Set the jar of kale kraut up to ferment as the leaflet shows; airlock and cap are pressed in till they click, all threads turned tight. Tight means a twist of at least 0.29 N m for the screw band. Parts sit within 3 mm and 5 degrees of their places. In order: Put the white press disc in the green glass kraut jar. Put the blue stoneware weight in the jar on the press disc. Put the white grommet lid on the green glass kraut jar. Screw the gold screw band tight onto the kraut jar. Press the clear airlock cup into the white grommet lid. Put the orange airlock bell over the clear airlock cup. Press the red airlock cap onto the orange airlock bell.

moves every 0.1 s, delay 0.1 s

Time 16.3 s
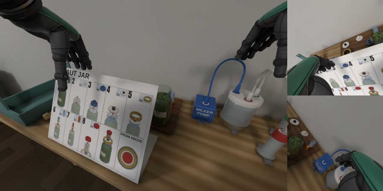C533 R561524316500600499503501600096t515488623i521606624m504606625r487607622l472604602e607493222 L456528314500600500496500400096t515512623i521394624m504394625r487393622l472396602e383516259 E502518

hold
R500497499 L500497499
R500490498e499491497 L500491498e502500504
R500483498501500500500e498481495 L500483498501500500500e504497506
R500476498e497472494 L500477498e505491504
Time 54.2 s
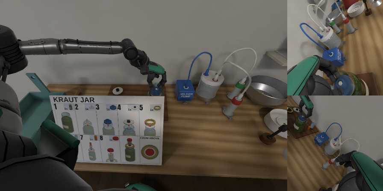C546 R604549284500600500474500597096t515488623i521606624m504606625r487607622l472604602e615530183 L508595353500600500406500466021t516471625i524434625m506436626r490457556l478458551e408529315 E530542

Lt499501500i500501501l500501503
Li500502501r500502507l501502506
Ll500500503
Li500501500l500500503
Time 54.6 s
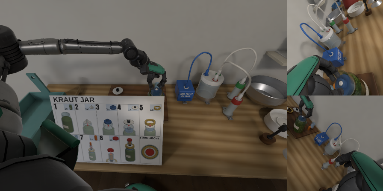C546 R604549284500600500474500597096t515488623i521606624m504606625r487607622l472604602e615530183 L508595353500600500406500466022t515472625i524435626m506434626r490459561l478460555e408529315 E530542

L500496499t500504500i500496500m500496500r500500502l500500502
L500487499t500507500i500493500m500493500r500500502
L497480502500499500500r500500502
L489478508500497500500i500496500l501500501
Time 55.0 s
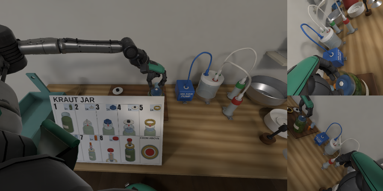C546 R604549284500600500474500597096t515488623i521606624m504606625r487607622l472604602e615530183 L507591353500600500406500466031t515476625i524430626m506430626r490459565l478460558e407528315 E530542

L478487515500493501500r500501501
L466504523500487501500
L460519527500483500500r500500501l500501501
L458527528500482500500
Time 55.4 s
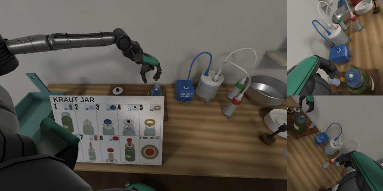C546 R604549284500600500474500597096t515488623i521606624m504606625r487607622l472604602e615530183 L497589360499600500412500453035t515478625i524428626m506427626r490460566l479460559e401530310 E530542

L460529527500482500500e488506490
L461529526500481500500e491504492
L460528527501481500500e493503494
L460529526501482501500e495505495
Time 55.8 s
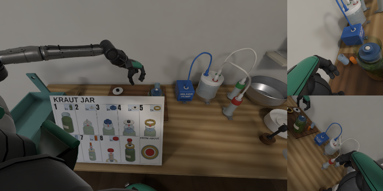C546 R604549284500600500474500597096t515488623i521606624m504606625r487607622l472604602e615530183 L481602372500600500428500431036t515479625i524428626m506427626r490460566l479461560e397532307 E530542

L460528527501482501500
L460529526501481500500
L461528526501482500500
L463527525500483500500
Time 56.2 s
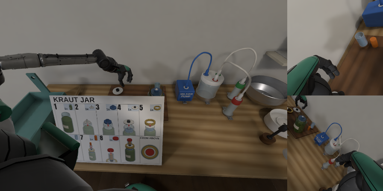C546 R604549284500600500474500597096t515488623i521606624m504606625r487607622l472604602e615530183 L464614383500600500449500414036t515479625i524428626m506427626r490460566l479461560e396534306 E530542

L467525522500485501500
L473523518501490501500
L481519513501495500500
L489515507
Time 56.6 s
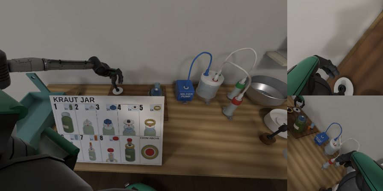C546 R604549284500600500474500597096t515488623i521606624m504606625r487607622l472604602e615530183 L452623392500600500464500407036t515479625i524428626m506427626r490460566l479461560e398536308 E530542

L496510503
L500505500
L500501500
hold
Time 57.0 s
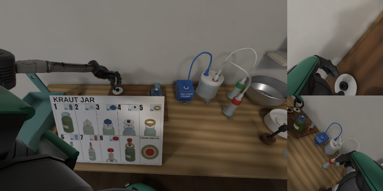C546 R604549284500600500474500597096t515488623i521606624m504606625r487607622l472604602e615530183 L449628394500600500466500406036t515479625i524428626m506427626r490460566l479461560e400537310 E530542

hold
L500501500
L501503499
L501504498
L501505498
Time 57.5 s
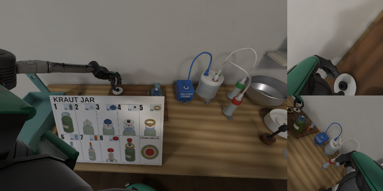C546 R604549284500600500474500597096t515488623i521606624m504606625r487607622l472604602e615530183 L449629393500600500466500406036t515479625i524428626m506427626r490460566l479461560e400538310 E530542

L500505498
L500505499
L500505500
L501506500
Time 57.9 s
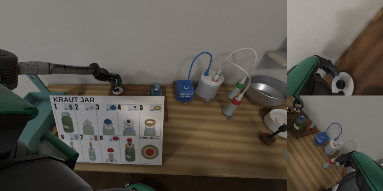C546 R604549284500600500474500597096t515488623i521606624m504606625r487607622l472604602e615530183 L450631393500600500466500406036t515479625i524428626m506427626r490460566l479461560e401538310 E530542

L501506500e504499503
L500505500e503499502
L499504500e503501503
L499505500
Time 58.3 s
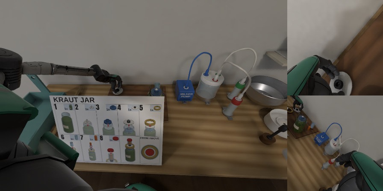C546 R604549284500600500474500597096t515488623i521606624m504606625r487607622l472604602e615530183 L450634393500600500466500406036t515479625i524428626m506427626r490460566l479461560e402539311 E530542

L500504500
L500500499
hold
hold
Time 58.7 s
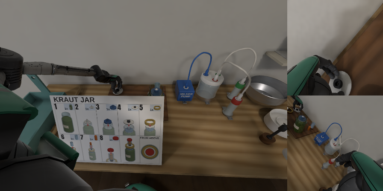C546 R604549284500600500474500597096t515488623i521606624m504606625r487607622l472604602e615530183 L450634393500600500466500406036t515479625i524428626m506427626r490460566l479461560e402538311 E530542

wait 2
Lt500500499
Lt500494500i500505500m500506500
hold
Li500506500m500506500
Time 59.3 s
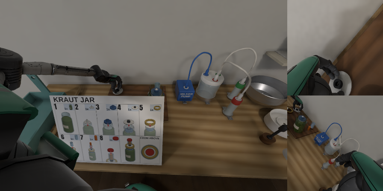C546 R604549284500600500474500597096t515488623i521606624m504606625r487607622l472604602e615530183 L450634393500600500466500406031t515476625i524430626m506430626r490460566l479461560e402539311 E530542

Lt500495500i500506500m500506500
Lt500494500i500506500m500506500
Li500506500m500506500
Lt500494500i500506500m500500499
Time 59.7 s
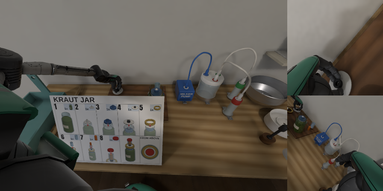C546 R604549284500600500474500597096t515488623i521606624m504606625r487607622l472604602e615530183 L450634393500600500466500406017t515470625i524438626m507437626r490460566l479461560e402538311 E530542

Lt500498499i500502499m500502499
Lt500492498i499503499m500505498r500500499l500500499
Lt501486495i499506497m499509497r500500497l501500497
Li499506498m499507497
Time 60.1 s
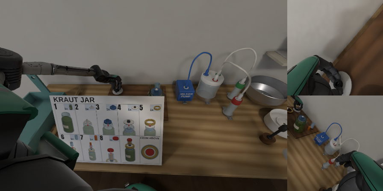C546 R604549284500600500474500597096t515488623i521606624m504606625r487607622l472604602e615530183 L450634393500600500466500406015t515469625i524439625m506438625r490460565l479461559e402539311 E530542

Li499506498r500500497l501499497
Li499506498m500507497r500500497l501499497
Lt501487496r500500497
Lt501486496i499507498r500500497l500500498
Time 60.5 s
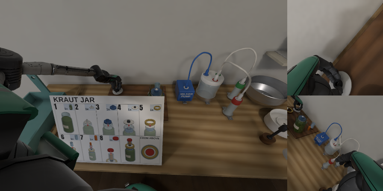C546 R604549284500600500474500597096t515488623i521606624m504606625r487607622l472604602e615530183 L450634393500600500466500406014t515468624i524439625m506439625r490460562l479460555e402539311 E530542

Lr500500497l500500498
Ll500500498
L500497500t501485496r500499497l500499498
L500493500m500508498
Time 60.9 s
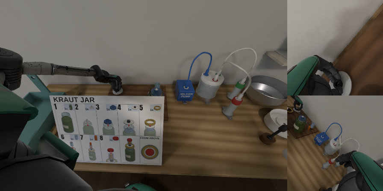C546 R604549284500600500474500597096t515488623i521606624m504606625r487607622l472604602e615530183 L450634393500600500466500406014t515468624i524439625m506439625r490460558l479460552e402538311 E530542

L500485500500501500500t501484495m500508497
L500477500500503500500i498508498r499499499l500499499
L501469499500506500500
L503461498500509500500i498508497r499499499
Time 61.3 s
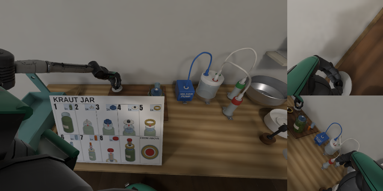C546 R604549284500600500474500597096t515488623i521606624m504606625r487607622l472604602e615530183 L450625393500600500462500408014t515468624i524439626m507439626r490458557l478459551e399536308 E530542

L509456494500512500500t501482494i499509497m499509496r500498499
L519456487499514500500
L528461481499515500500
L534467478499515500500
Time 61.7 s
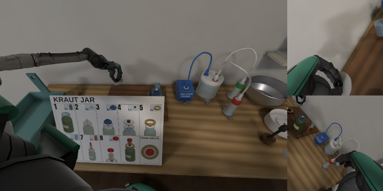C546 R604549284500600500474500597096t515488623i521606624m504606625r487607622l472604602e615530183 L457607388500600501445500417013t515468624i524440625m506439625r490457556l478458551e394534304 E530542

L537472475499514500500
L540474474499514500500
L541477473499515500500
L541478472500515500500e505492507
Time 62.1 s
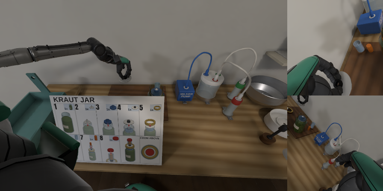C546 R604549284500600500474500597096t515488623i521606624m504606625r487607622l472604602e615530183 L473596377499600500428500430013t515468624i524440625m506439625r490457556l478458551e394533304 E530542

L541477472500515499500
L541476473499515499500
L540478473499514500500
L541478473500514500500
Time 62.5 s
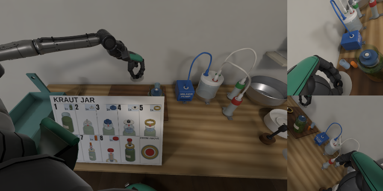C546 R604549284500600500474500597096t515488623i521606624m504606625r487607622l472604602e615530183 L489587365499600501415500447013t515468624i524440625m506439625r490457556l478458551e398530308 E530542

L541480473500514500500
L540484473499514500500e519490515
L533495477499511499500e518492513
L522510485500506499500e511497508
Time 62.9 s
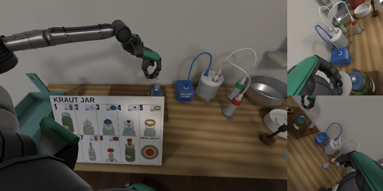C546 R604549284500600500474500597096t515488623i521606624m504606625r487607622l472604602e615530183 L505581354499600501407500464013t515468624i524440625m506439625r490457556l478458551e405526313 E530542

L510518493500502500500
L503517498
L500511500
hold
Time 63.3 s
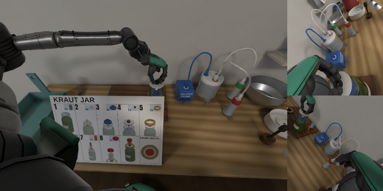C546 R604549284500600500474500597096t515488623i521606624m504606625r487607622l472604602e615530183 L508587352499600500406499466013t515468624i524440625m506439625r490457556l478458551e408527315 E530542

L500500500500500499500
hold
hold
L499501500
L499503500
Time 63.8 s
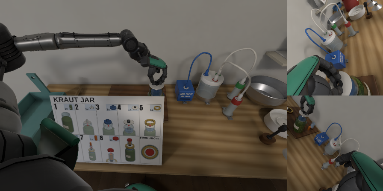C546 R604549284500600500474500597096t515488623i521606624m504606625r487607622l472604602e615530183 L508587352500600500406500466013t515468624i524440625m506439625r490457556l478458551e407527315 E530542

L500505500
L500505500
L500505500
L500505500
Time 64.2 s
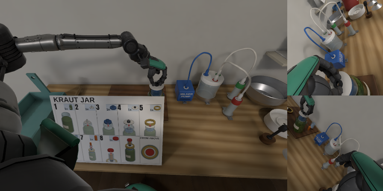C546 R604549284500600500474500597096t515488623i521606624m504606625r487607622l472604602e615530183 L508589352500600500406500466013t515468624i524440625m506439625r490457556l478458551e407528315 E530542

L500505500
L499505500
L499505500
L500505500
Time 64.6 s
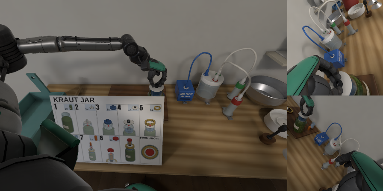C546 R604549284500600500474500597096t515488623i521606624m504606625r487607622l472604602e615530183 L508592353500600500406500466013t515468624i524440625m506439625r490457556l478458551e408528315 E530542

L500505500t502483494i498509496m500508497
L500505500
L500500500
hold
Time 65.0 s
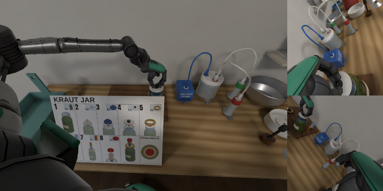C546 R604549284500600500474500597096t515488623i521606624m504606625r487607622l472604602e615530183 L508593353500600501406500466013t515468624i524440625m506439625r490457556l478458551e408529316 E530542

hold
hold
hold
hold
Lt501490497i499505498m500504498
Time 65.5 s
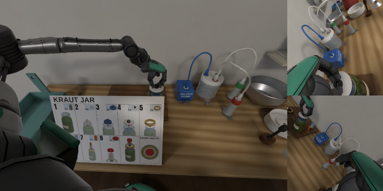C546 R604549284500600500474500597096t515488623i521606624m504606625r487607622l472604602e615530183 L508592353500600500406500466013t516468624i524440625m506439625r490457556l478458551e408528315 E530542

Lt500499500i500501500m500501500
Lt500501500i500499500m500499500
Lt500502500i500499500m500498500
Lt500502500i500498500m500498500
Lt500502500i500497500m500497500
Lt500505500i500495500m500495500r500501502l500501502
Lr500502506l500502505
Lt499505500r500501504l500501504
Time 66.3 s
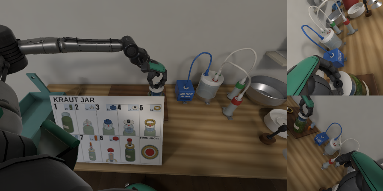C546 R604549284500600500474500597096t515488623i521606624m504606625r487607622l472604602e615530183 L508592353500600500406500466023t516473624i524434625m506434625r490457557l478459552e408528315 E530542

Lr500502506l500501502
Li499499500r500501505l500500502
hold
hold
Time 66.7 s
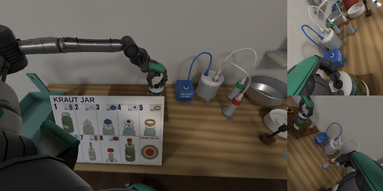C546 R604549284500600500474500597096t515488623i521606624m504606625r487607622l472604602e615530183 L508592353500600500406500466028t515476624i524432625m506432625r490460564l478460556e408528315 E530542

Lr500500501l501500502
Lt500499500m500501500l501501503
L499496500t500501501i500498501m500498500l500500502
L499487500t500512502i501486502m500486501l500500501
L497479501t500527501i501472501m500471501
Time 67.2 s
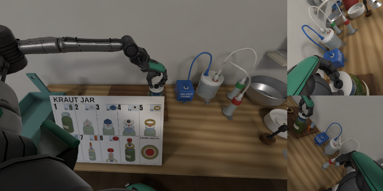C546 R604549284500600500474500597096t515488623i521606624m504606625r487607622l472604602e615530183 L508590353500600500406500466035t515479625i524428626m506429626r490460566l478461559e407528315 E530542

L491474502t500530499i500470499m500469500
L478479505
L463491510
L453503513
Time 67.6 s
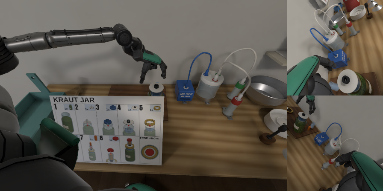C546 R604549284500600500474500597096t515488623i521606624m504606625r487607622l472604602e614530183 L499583355500600501406500466094t515508624i524399625m507398626r490460566l478461559e401528310 E530542

L451510513
L451513513
L452514513
L452515512499500501500
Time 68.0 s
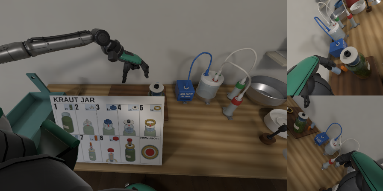C546 R604549284500600500474500597096t515488623i521606624m504606625r487607622l472604602e615530183 L479587361500600501406501466095t515509624i524398625m507398626r490460566l478461559e391533301 E530542

L453516512
L454519512
L456524512
L462531510
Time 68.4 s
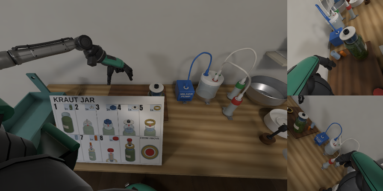C546 R604549284500600500474500597096t515488623i521606624m504606625r487607622l472604602e615530183 L460596366500600500406500466095t515509624i524398625m507398626r490460566l478461559e386535295 E530542

L470538508
L479543505
L489546503
L497543501
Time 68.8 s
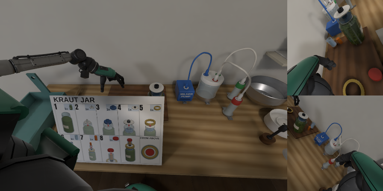C546 R604549284500600500474500597096t515488623i521606624m504606625r487607622l472604602e615530183 L450613369500600500406500466095t515509624i524398625m507398626r490460566l478461559e387536296 E530542

L500537500
L500528499
L499520499
L499512500
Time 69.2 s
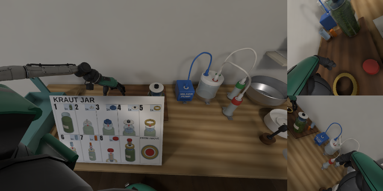C546 R604549284500600500474500597096t515488623i521606624m504606625r487607622l472604602e615530183 L450626369500600499406500466095t515509624i524398625m507398626r490460566l478461559e390537300 E530542

hold
hold
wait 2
L501504500
L501508499
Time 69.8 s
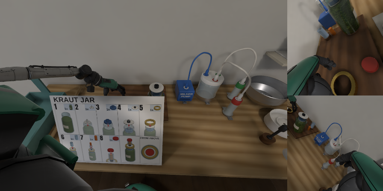C546 R604549284500600500474500597096t515488623i521606624m504606625r487607622l472604602e615530183 L450627369500600500406500466095t515509624i524398625m507398626r490460566l478461559e391538301 E530542

L500513499
L500515500
L500512500
L500508500
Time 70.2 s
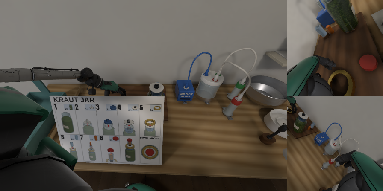C546 R604549284500600500474500597096t515488623i521606624m504606625r487607622l472604602e615530183 L450633369500600499406500466095t515509624i524398625m507398626r490460566l478461559e393539303 E530542

hold
hold
hold
hold
Lt500497500i500503500m500502499
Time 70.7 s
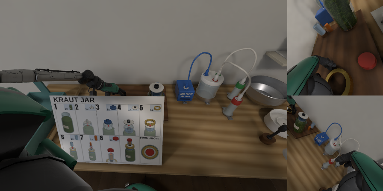C546 R604549284500600500474500597096t515488623i521606624m504606625r487607622l472604602e615530183 L450634369500600500406500466095t515509624i524398625m507398626r490460566l478461559e393539303 E530542

Lt500495500i500505500m500504499
Lt500495500i500505500m500504500
Lt500495500i500505500m500506500
Lt500495500i500505500m500506500
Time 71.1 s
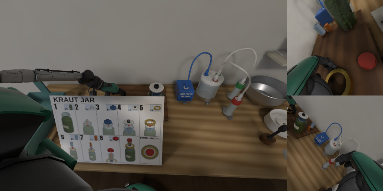C546 R604549284500600500474500597096t515488623i521606624m504606625r487607622l472604602e615530183 L450634369500600500406500466084t515503624i524404625m506403625r490460566l478461559e393539303 E530542

Lt500495500i500505500m500505500
Lt500495500i500505500m500505500
Lt500495500i500505500m500505500
Lt500495500i500505500m500505500
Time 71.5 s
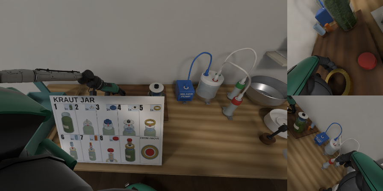C546 R604549284500600500474500597096t515488623i521606624m504606625r487607622l472604602e615530183 L450634369500600500406500466072t515497624i524411625m506410625r490460566l478461559e393539303 E530542

Lt500498500i500501500m500501500
Lt500486500i500505500m500505499r500500499l501500499
Lt501474499i499511500m500511499r500500497l501500497
Lt502465496i499516500m500516498
Lt502467496r500500497
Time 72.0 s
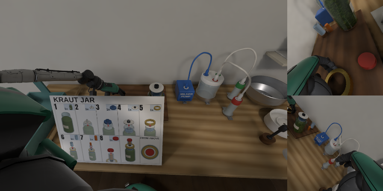C546 R604549284500600500474500597096t515488623i521606624m504606625r487607622l472604602e615530183 L450634369500600500406500466068t515495625i524411625m506410625r490460563l479461557e393539303 E530542

Lt502467495i499518499m500518497r500500497l500500498
Ll500500498
Lr500500497l500499498
R499500501 L500499500
R494502505 L500495500m499517498r500499497l500499498
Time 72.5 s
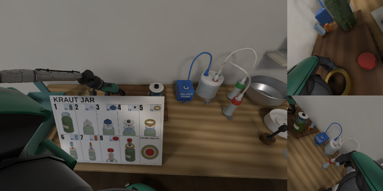C546 R604549284500600500474500597096t515488623i521606624m504606625r487607622l472604602e615530183 L450634369500600500406500466068t515495624i524412625m507411625r490460560l479460554e393539303 E530542

R487506510500500501500 L500490500
R480510515500502504500 L500484500500497500500
R476514520501503508500 L500478500500493501500m500517498r499499498l500499498
R472517524501505513500 L500471500500485500500
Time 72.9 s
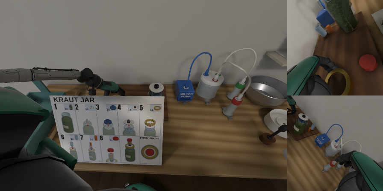C546 R597552289496600500476499597096t515488623i521606624m504606625r487607622l472604602e616531188 L450630369500600500407500463068t515495624i524412625m506411625r490459558l478459552e390538300 E530542

R469520526501506516500 L502467500500478500500
R468520527501507517500 L506466498500473500500t503467495i498518499r500498499
R468520527501507517500 L512466497500471500500
R468520527501506517500 L517468495500471500500
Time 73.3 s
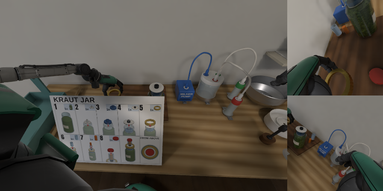C546 R584560300474596502485493599096t515488623i521606624m504606625r487607622l472604602e616535196 L452616368499600500424499435068t515495624i524412625m506411625r490457556l478458551e385535292 E530542

R468521527501506516500e500509518 L521470495500470500500
R468522528502507517500 L525473494500470500500
R467522528502507517500 L529475493501469500500
R466522528501507517500 L531477492501469500500
